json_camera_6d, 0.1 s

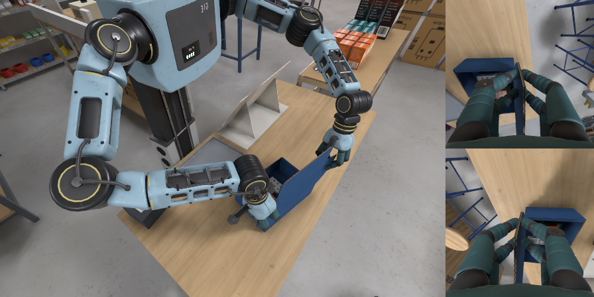R 117 198 606, 27 64 72, -57 -49 65, 0, tips 18 -7 131, 19 8 131, -19 7 131, -19 -7 131. L 364 51 718, -1 81 59, 60 48 -64, 0, tips 19 7 131, 19 -8 131, -19 -8 131, -19 7 131. Base. Camera 1566, -6 -67 -74
{"right": {"position": [0.117, 0.198, 0.606], "rotation": [-0.774, 0.587, -0.237, -0.575, -0.494, 0.652], "gripper": 0.000, "thumb": [0.018, -0.007, 0.131], "index": [0.019, 0.008, 0.131], "middle": [-0.019, 0.007, 0.131], "ring": [-0.019, -0.007, 0.131]}, "left": {"position": [0.364, 0.051, 0.718], "rotation": [0.798, -0.350, 0.491, 0.603, 0.479, -0.638], "gripper": 0.000, "thumb": [0.019, 0.007, 0.131], "index": [0.019, -0.008, 0.131], "middle": [-0.019, -0.008, 0.131], "ring": [-0.019, 0.007, 0.131]}, "base": [0.000, 0.000, 0.000]}

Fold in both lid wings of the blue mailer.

{"right": {"position": [0.117, 0.198, 0.606], "rotation": [-0.777, 0.585, -0.234, -0.571, -0.497, 0.654], "gripper": 0.000, "thumb": [0.018, 0.008, 0.122], "index": [0.019, -0.015, 0.117], "middle": [-0.019, -0.014, 0.119], "ring": [-0.019, 0.014, 0.118]}, "left": {"position": [0.364, 0.051, 0.718], "rotation": [0.795, -0.353, 0.493, 0.606, 0.477, -0.636], "gripper": 0.000, "thumb": [0.019, -0.007, 0.123], "index": [0.019, 0.016, 0.117], "middle": [-0.019, 0.015, 0.118], "ring": [-0.019, -0.018, 0.116]}, "base": [0.000, 0.000, 0.000]}
